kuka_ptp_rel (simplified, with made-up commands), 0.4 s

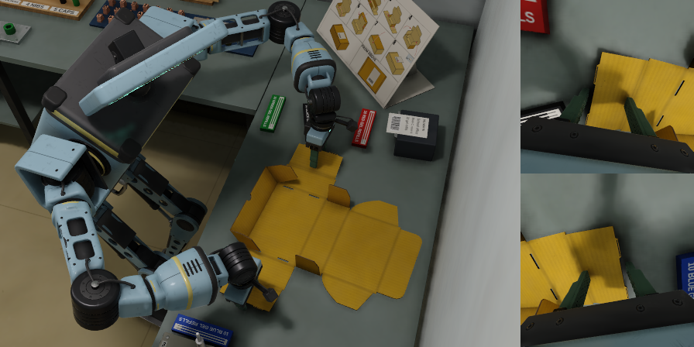R joints 128 49 -107 102 -83 71 -129, 519 -238 818, -1 14 -99, -1 -99 -14, 61. L joints 116 50 -91 102 -89 80 -129, 522 238 818, -1 -14 -99, 0 -99 14, 61. Torso joints 341. Base. Camera 889 -834 2229, -28 54 -80, 91 41 -4

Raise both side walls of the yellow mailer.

R: PTP_REL {A1 -1.33, A2 2.73, A3 4.86, A4 -0.02, A5 6.77, A6 -2.79, A7 -4.16}
R: GRIP(61.3)
L: PTP_REL {A1 -1.27, A2 2.14, A3 4.70, A4 -0.06, A5 6.98, A6 -3.34, A7 -3.36}
L: GRIP(61.2)
